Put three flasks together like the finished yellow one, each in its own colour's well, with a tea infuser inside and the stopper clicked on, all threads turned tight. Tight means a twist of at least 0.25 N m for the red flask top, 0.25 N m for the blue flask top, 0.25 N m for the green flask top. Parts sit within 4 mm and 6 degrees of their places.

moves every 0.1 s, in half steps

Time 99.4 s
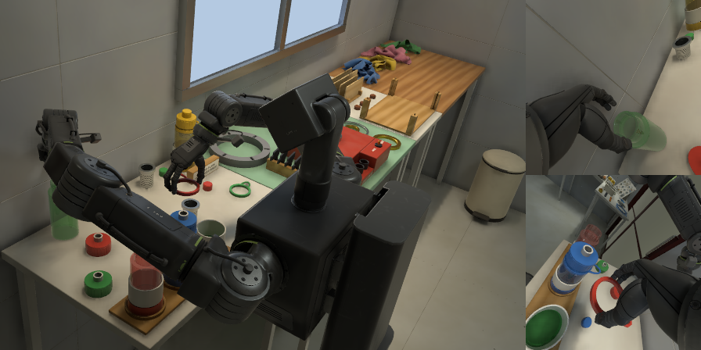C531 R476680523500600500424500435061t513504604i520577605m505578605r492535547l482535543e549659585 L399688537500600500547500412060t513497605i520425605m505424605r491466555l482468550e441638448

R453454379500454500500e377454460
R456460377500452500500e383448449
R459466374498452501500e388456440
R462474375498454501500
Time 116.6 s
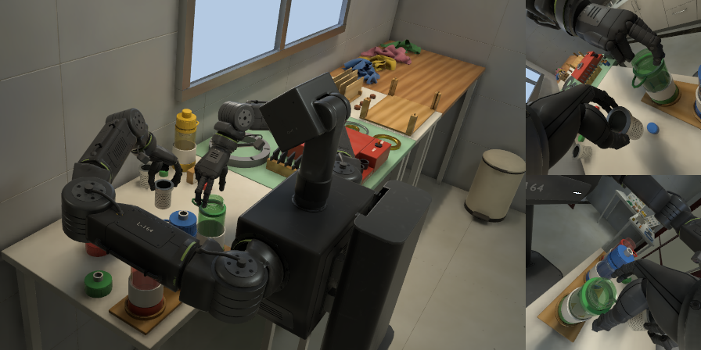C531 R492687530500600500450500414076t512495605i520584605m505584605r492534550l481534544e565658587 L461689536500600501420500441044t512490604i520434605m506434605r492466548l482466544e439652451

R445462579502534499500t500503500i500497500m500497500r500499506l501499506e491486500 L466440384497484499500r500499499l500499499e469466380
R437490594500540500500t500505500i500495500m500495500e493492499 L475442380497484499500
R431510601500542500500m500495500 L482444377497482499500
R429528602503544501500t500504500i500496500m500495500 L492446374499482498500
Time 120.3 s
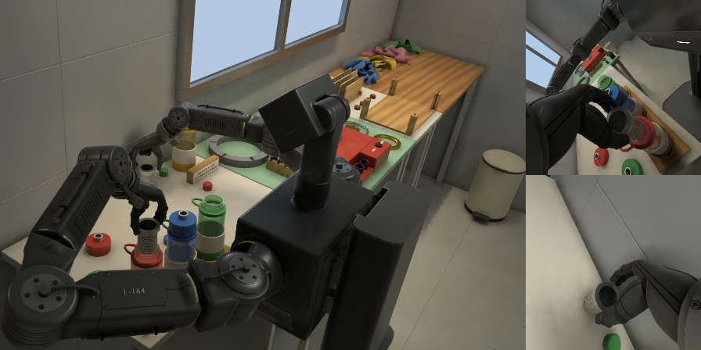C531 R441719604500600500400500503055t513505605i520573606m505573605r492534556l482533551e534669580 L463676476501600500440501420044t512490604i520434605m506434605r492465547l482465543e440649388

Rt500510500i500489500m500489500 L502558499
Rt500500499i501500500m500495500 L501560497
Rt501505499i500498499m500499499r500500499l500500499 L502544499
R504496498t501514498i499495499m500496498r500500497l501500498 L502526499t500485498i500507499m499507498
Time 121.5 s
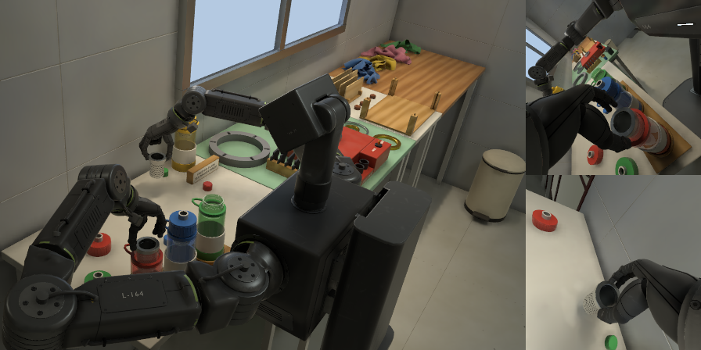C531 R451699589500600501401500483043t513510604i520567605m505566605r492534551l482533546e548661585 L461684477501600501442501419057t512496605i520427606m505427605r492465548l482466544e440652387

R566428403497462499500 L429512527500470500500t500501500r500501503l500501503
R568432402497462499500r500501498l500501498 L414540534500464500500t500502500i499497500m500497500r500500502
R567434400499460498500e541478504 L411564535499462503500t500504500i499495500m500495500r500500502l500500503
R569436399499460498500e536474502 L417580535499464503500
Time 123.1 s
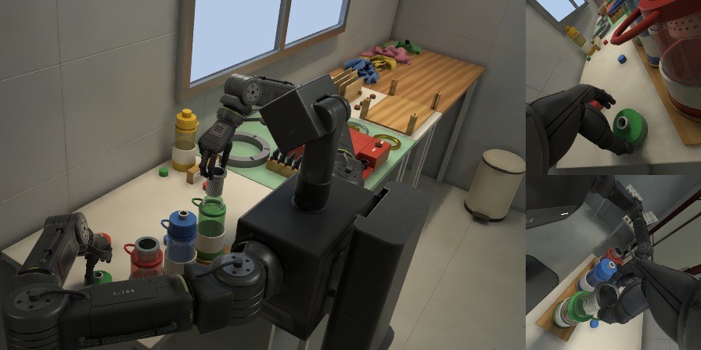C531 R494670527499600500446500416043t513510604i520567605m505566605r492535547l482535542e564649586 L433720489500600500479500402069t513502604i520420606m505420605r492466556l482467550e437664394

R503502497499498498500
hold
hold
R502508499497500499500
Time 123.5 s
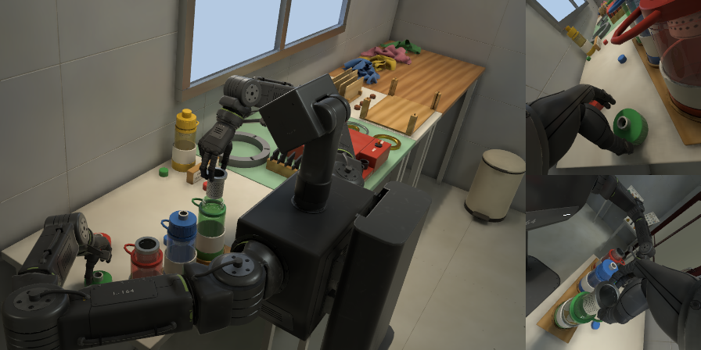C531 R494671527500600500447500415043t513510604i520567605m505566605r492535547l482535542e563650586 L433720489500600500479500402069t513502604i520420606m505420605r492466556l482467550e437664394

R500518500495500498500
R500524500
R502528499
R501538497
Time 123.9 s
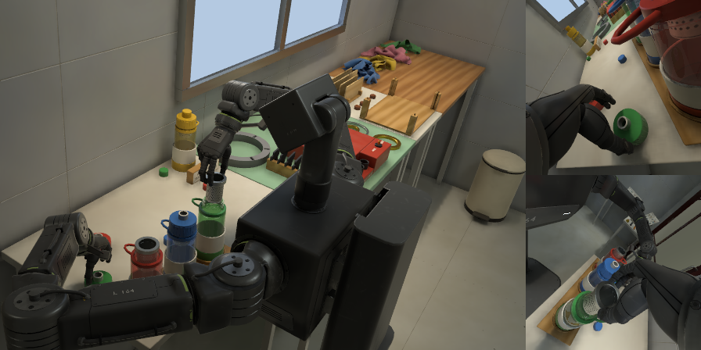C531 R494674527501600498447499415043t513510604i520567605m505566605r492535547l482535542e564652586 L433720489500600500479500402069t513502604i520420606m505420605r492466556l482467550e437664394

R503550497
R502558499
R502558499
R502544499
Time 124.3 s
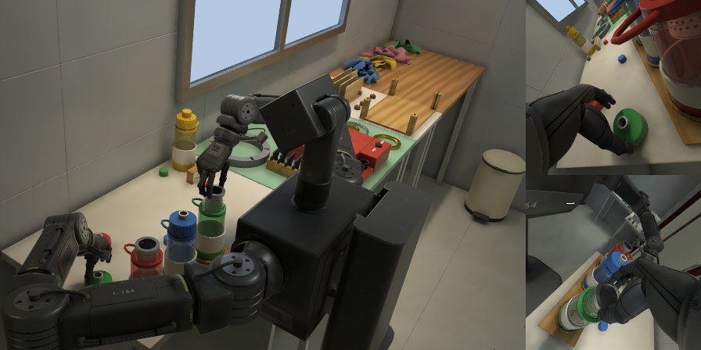C531 R494684527501600498447499415043t512510604i520567605m505566605r492535547l482535542e565656587 L433720489500600500479500402069t513502604i520420606m505420605r492466556l482467550e437664394

R502528499t501514498i499492499m500493499 L502502499
Rt500505500i500497500m500498500 L502520499
R502506499t500499500i500501500m500501500 L502540499
Rt500499500i500501500m500501500 L502548499
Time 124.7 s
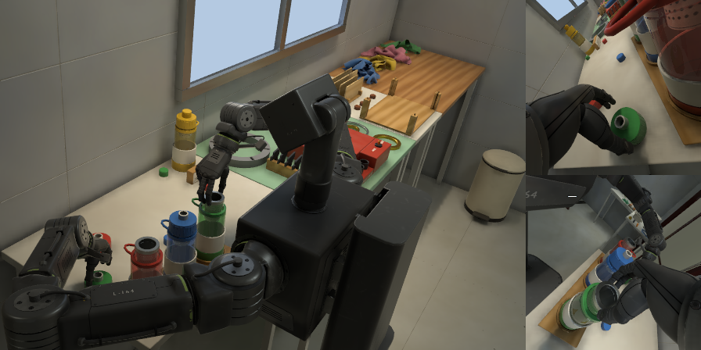C531 R494688527501600498447499415045t512509604i520567606m505567605r492535547l482535542e566657587 L433723489500600500479500402069t513502604i520420606m505420605r492466556l482467550e436665394

R502498499t500499500i500502500m500502500 L502544499t500497500i500502500m500503500
R502484499497504497500t500498500i500503500m500502500 L502530499t500492500i500507500m500508500
R502468504495508494500t500495500i500506500m500506500r500500501l500500501 Lt500488500i500511500m500512500
R500460509489516485500t500495500i500507500m500507500l500499503 L502504499t500489500i500511500m500510500
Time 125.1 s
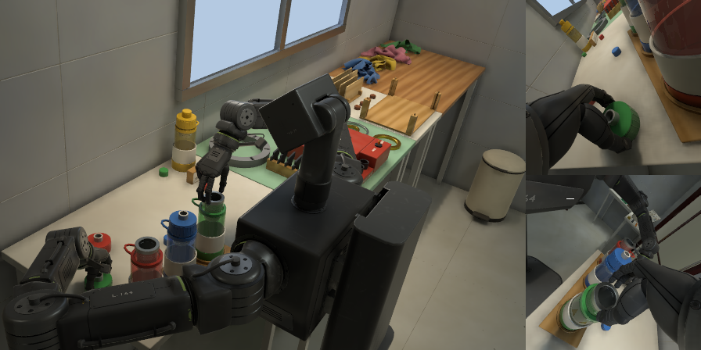C531 R494686527503600496445498416052t512506604i520571606m505570605r492535548l482535543e566657587 L433729489500600500479500402057t513496605i520426606m505426605r492466556l482467550e436668395

R499464513484522479500r500499505l500498505 Lt500497500i500499500m500501500
R499474518480526474500r500499504l500499503e502490499 Lt501489500i500501500m500502499r500500498l500500499
R498482521477528473500t500498500i499502500m500503500 L502498499t501482499i500505500m500506499l500500498
R499490522477530473500t500492500i499507500m500508500r500500502l500500501 L503484501t501481499i499508500m500509499r500500497
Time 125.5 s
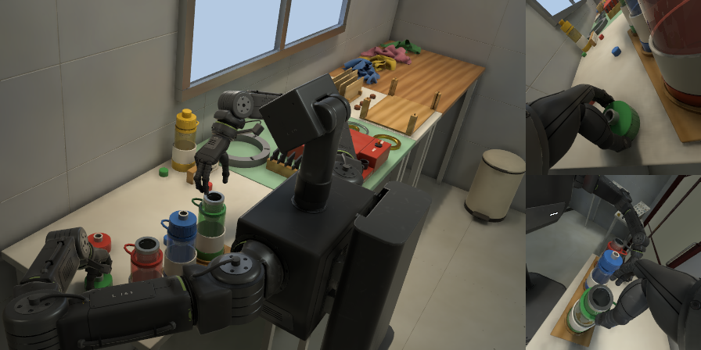C531 R494680530516597484434498425061t512502604i520576606m505576605r492534552l482533547e566655587 L433730489500600500479500402056t513494605i520425606m505426605r492466554l482467549e436668395

R501496522475530474500t500490500i500510500m500511500 L503462503500498500500t500481498i499510499m500511498l500500498
R501500522474530476500r500499503l501499503 L505428511500496500500r500500498l501500498
R501502522472530477500 L511400519500492500500i499510500r500500498e494458507
R501504522471530480500 L518386536500486500500t501481498m500510499r500500498l500500498e493446518
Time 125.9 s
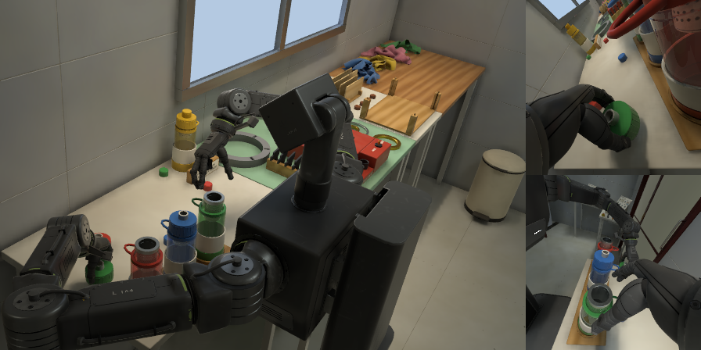C531 R494680533525590465421499439080t512493604i520586605m505586605r492533555l482532549e569657587 L433719490500600500481500402055t512494604i520426605m505427605r492466552l483467547e436664395

R503506521471530480500 L526384550500480500500
R503508521470530481500 L535392563500474500500r500500498l500500498
R503508521468530482500 L543400573500470500500
R503510521467530484500 L553412579501464502500
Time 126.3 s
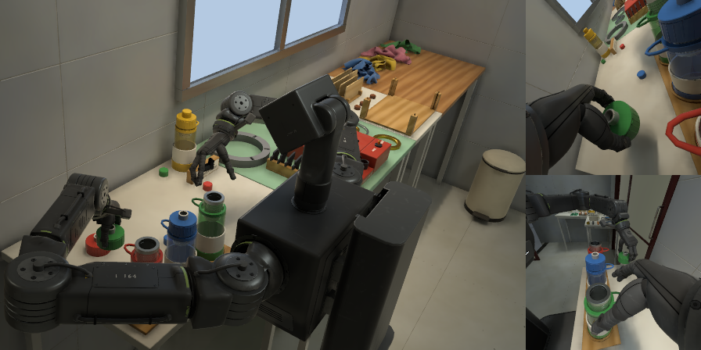C531 R494681536528578445411499455080t512493604i520586605m505586605r492533555l482532550e574660586 L439700501500600500495500400055t513494604i520426605m505427605r492466549l482467544e434654403

R503512521468530486500 L563420582501460502500r500499498l500499499
R504516520468528488500 L572430578503458501500e504436597
R504520520466528489500 L580440572502456499500e511434598
R504524520465530491500 L586450565502454499500e519432597
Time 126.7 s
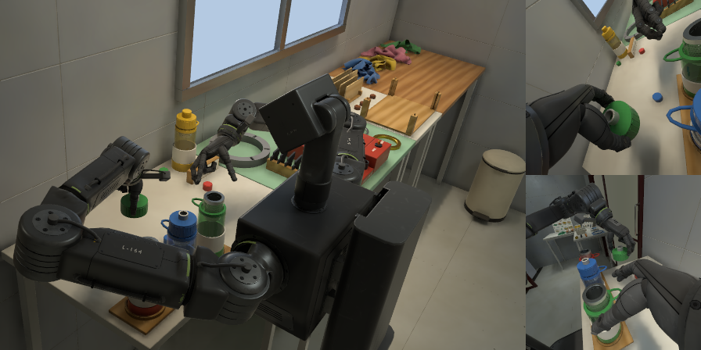C531 R494683540522563426404499471080t512493604i520586605m505586605r492533555l482532550e580662585 L450688515500600499520500402055t513494604i520426605m505427605r492465548l482466543e434643419

R504530520465530491500 L591456558502454499500r499499499l500499499
R506538519466530493500 L598458548502454499500
R505548517467530495500 L602460538502456499500e557414595
R505568515468528497500 L609466528502456499500e583388588
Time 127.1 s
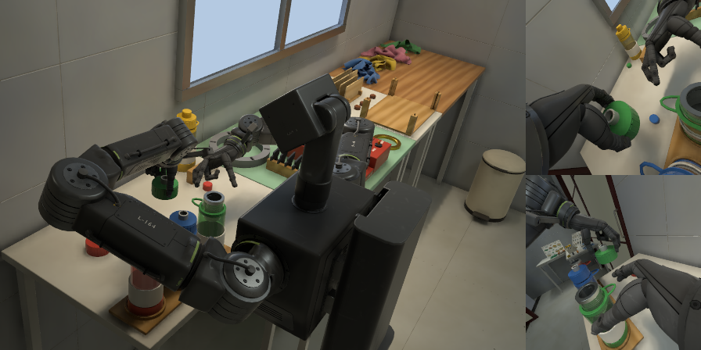C531 R494689543510545411401500489080t512493604i520586605m505586605r492533555l482532550e587665583 L467680524500600500546500411055t513494604i520426605m505427605r491465547l482465543e441631437

R506584513471526498500 L613470518502456499500e607374579
R504584509479518498500 L616478510502456499500e620386574
R503568503489510500500e497528499 L613488502500458500500e631400562
R499540498e496524500 L586504497500468500500e613428548
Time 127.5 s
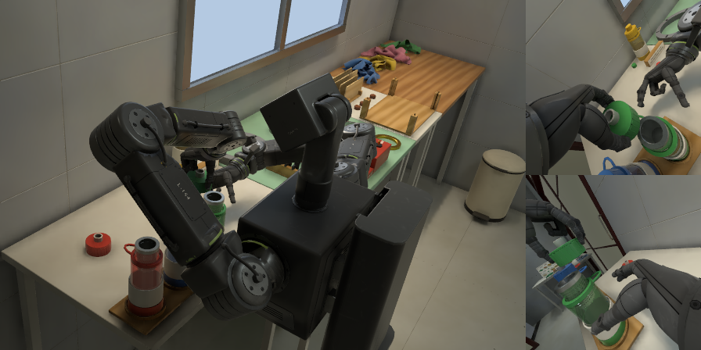C531 R495702545499531405400500501080t512493604i520586605m505586605r492533555l482532550e589668583 L487676528500600500568500426055t513494604i520426605m505427605r491465547l482465543e461610450

L557516495500480500500e578458533
L526516495502490499500
hold
hold
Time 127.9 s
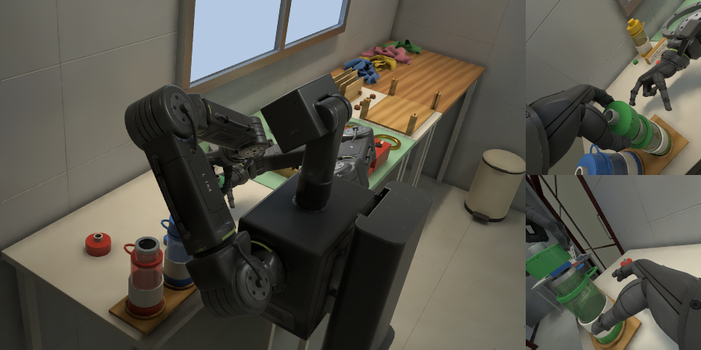C531 R494705545499531405400500501080t512493604i520586605m505586605r492533555l482532550e589670582 L494679527500600500574501433055t513494604i520426605m505427605r491465547l482465543e471604454

hold
L503498497
R502498495 Lt502477497i499511499m500512498r500499500
R501498478 L502500495t502470495i499515499m500516497
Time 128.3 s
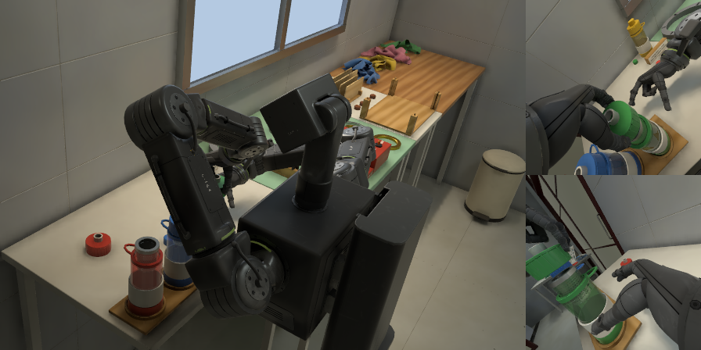C531 R494704545499531405400500501080t512493604i520586605m505586605r492533555l482532550e589670582 L494679527500600500574500433055t513494604i520426605m505427605r491464547l482465543e471604454

R499498459 L501504493t502469495i499516499
R499498435 L501508493t502468494i499517499m500517497
R499498424 L502516495
R500498430 L501528497e488520518
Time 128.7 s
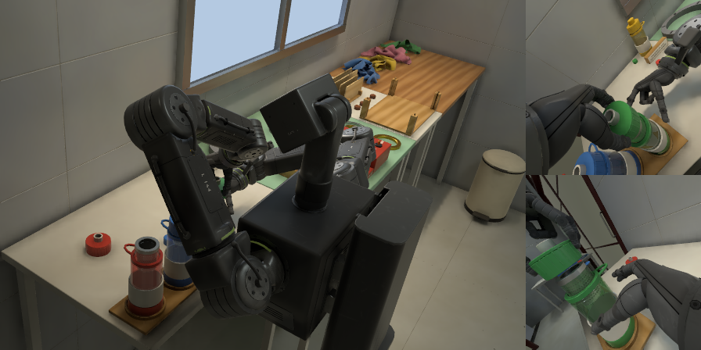C531 R494704536499531405400500501080t512493604i520586605m505586605r492533555l482532550e589671582 L494680527500600501574501433054t513494605i520427605m506428605r491464547l482465543e470605455

R499498448t500503500i500498500m500497500 L501538497e476534526
R500500470t500509500i500492500m500492500 L501534497e473536523
R500500485t500512500i500489500m500488500 L501520497e477530517
Rt500511500i500489500m500488500 L501508497e481524511
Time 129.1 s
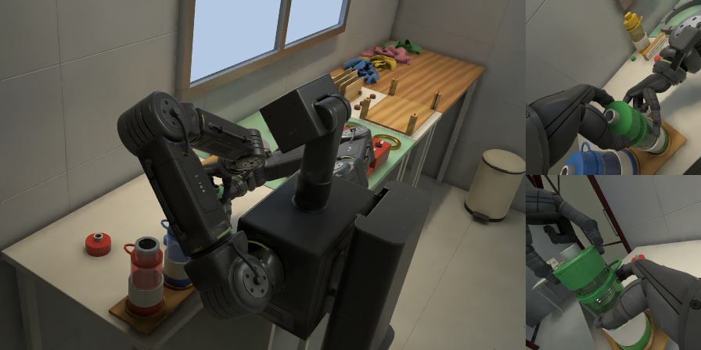C531 R494705529499531405400500501066t512500604i520578606m505579605r492533555l482532550e588671583 L494686527500600500574500433054t513494605i520427605m506428605r491464547l482465543e467610458

Rt500499500i500496500m500495500 L500504496e484520507
R502498495t501508501i500498500m500498500 L501502497e487514506
Rt501521499i499493500m500493499r500501498l500501499 L499500498
Rt502533496i499487500m500487498r500500497l500500498
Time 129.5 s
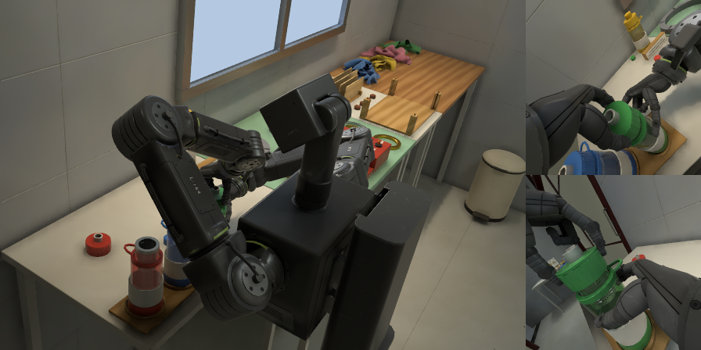C531 R494704529499531405400500501063t512501604i520577605m505576605r492534555l482533550e588671583 L494687527500600500574500433054t512494605i520427605m506428605r491464547l482465543e464612459

Rt503534496i499485500m500485498 L500500500500504500500
Rt503533495i499483499m500484497r500500498l501500498 L500500500500534500500
Rr500500498l501501498 L499500498500568500500
Rr500500498 L498502496500602500500t504467493e427538443
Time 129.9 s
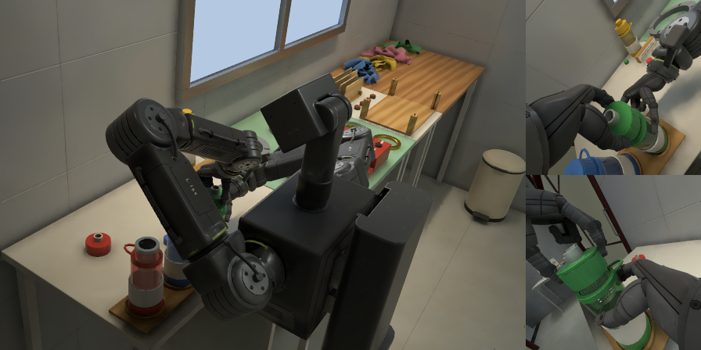C531 R494704529498531405400500502061t512503604i520576605m505576605r492534552l483533547e588671583 L494687527500600500562500421054t512494605i520427605m505428605r491464547l482465543e460614456

Ri499483500r500500498l500500498 L500502496500622500500
L500502496500634500500
R500498496t503534495i499484500m499485498r499500498l500500498 L501502497502638499500
L500502500502638499500
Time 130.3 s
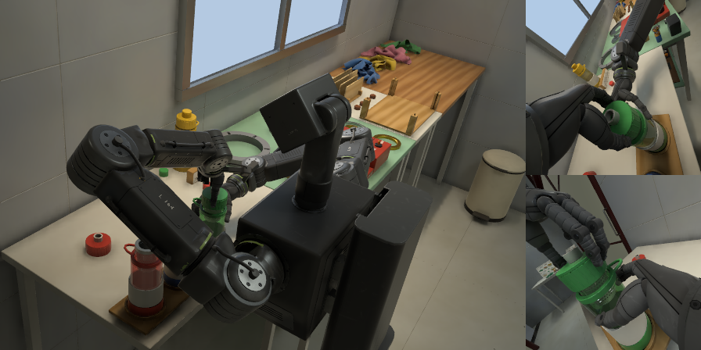C531 R494704529499531405400500501061t512502604i520576605m505575605r492534550l482533545e588671583 L494687527499600499490499400054t514494605i520427605m505428605r491464547l482465543e447624446

L500502500502636499500
Rm500485498r500501499l500501499 L502502499501638497500
L501502497501636497500
L503502497498628496500e512578567
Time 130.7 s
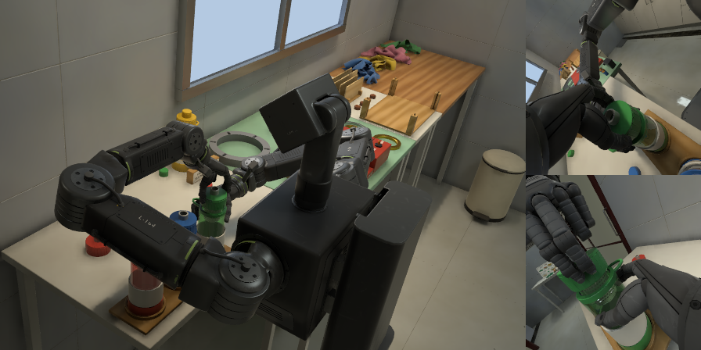C531 R494704529498531405400500502061t512502604i519576605m505576605r492534548l482534544e588671583 L494687527499600500421499439054t515494605i520427605m505428605r491464547l482465543e439645449

L505502496499610498500t500475496i499512499m500512498e527528565
Rr500501499l500501499 L505500496499574498500t500492500i499504500m500504500
L502500495500540500500t500501500i500499500m500499500e516492526
L500500496500514500500t500501500i500499500m500499500
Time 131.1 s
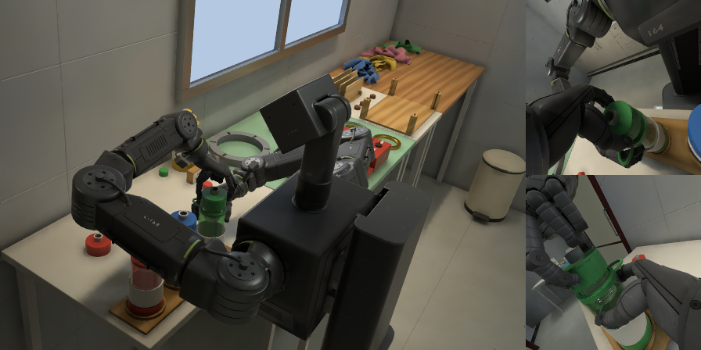C531 R494704529498531405400500502061t512503604i519576605m505576605r492535547l482535543e588671583 L494687527500600500401500485057t515496604i520426605m505427605r491464547l482465543e443649458

L500500496500498500500t500501500i500498500m500498500
L501500497500476500500t500502500i500498500m500498500
L501500497500450500500t499506500i500495500m500494500r500501501l500501501
L501500497500416500500i500495500e485452446
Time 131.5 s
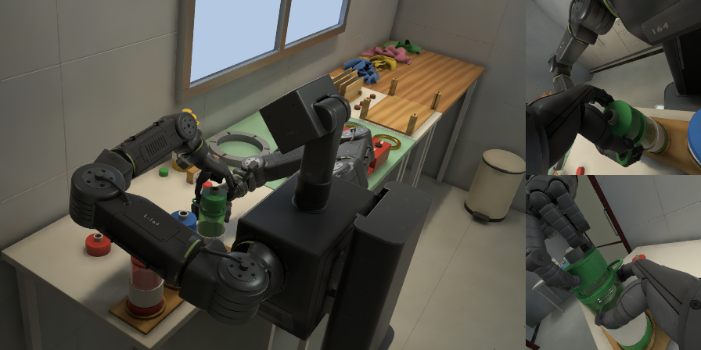C531 R494704529499531405400500501061t512503604i519576605m505576605r492535547l482535543e588672583 L494687527500600500403500474064t515499604i520423605m505424605r491464547l482465543e442647456

L500498496500388500500t499502500i500497500m500497500r500502505l500502504
L500496496502372499500t499499500i500501500r500501504
L503496497502368499500l501501505e558338454
L505496496504372498500t499499500i500501500r500500502
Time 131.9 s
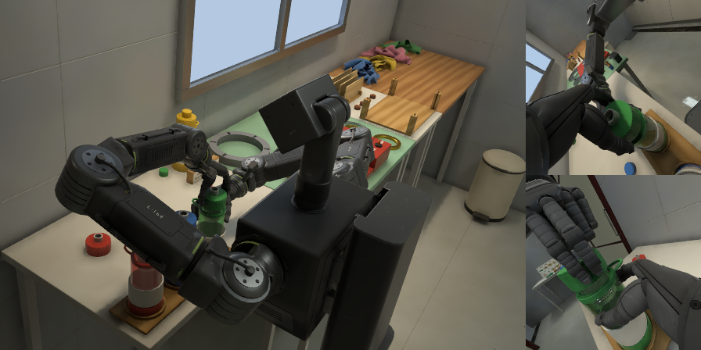C531 R494704528499531405400500501061t512503604i519576605m505576605r492535547l482535543e588671583 L494687527499600499444499417068t513501604i520421605m505421605r492466552l482467547e444628446

L503496497502376499500l501500503e634330502
L502498495502376499500r500500502e623382520
Rt502533495r500501500 L498498496502370499500r500500502l500500501
L497498499503366501500e592460553
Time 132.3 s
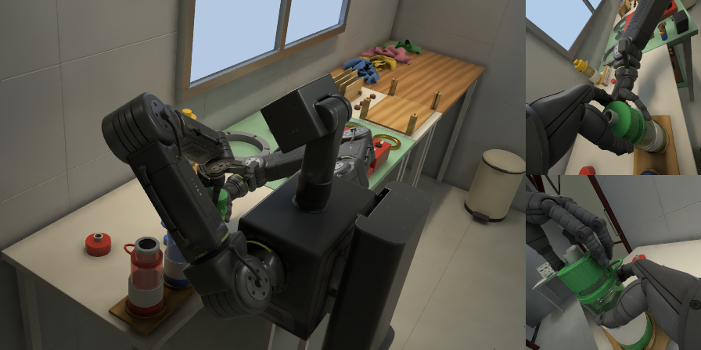C531 R494704529499531405400500501061t512503604i519576605m505576605r492535547l482535543e588671583 L494687526501600499516499401068t513501604i520421605m505421605r492466554l482467550e465604447

L498496501503364503500r500500502e558498571
L502498499503364503500r500500501e521538587
L503498497501364502500e511556594
L503498497500380500500
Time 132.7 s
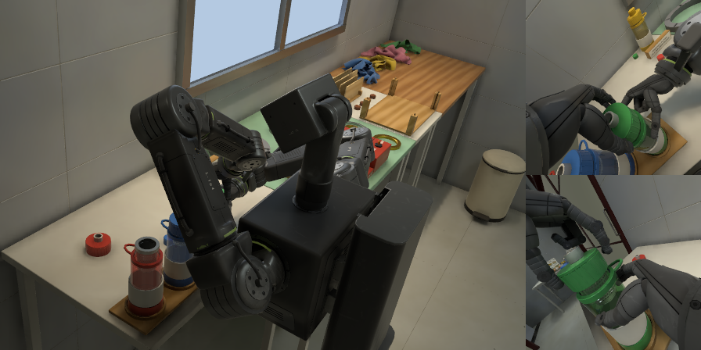C531 R494704529499531405400500501061t512503604i519576605m505576605r492536547l482535543e588671583 L494687527501600501583500445068t513501604i520421605m505421605r492466555l482467550e472607460

L503498497498402501500t500498500i500501500m500501500e558510557
L505498496498438501500t500493500i500506500m500506500
Lt500487500i500512500m500512500e539490513
L502500495t500492500i500506500m500508500
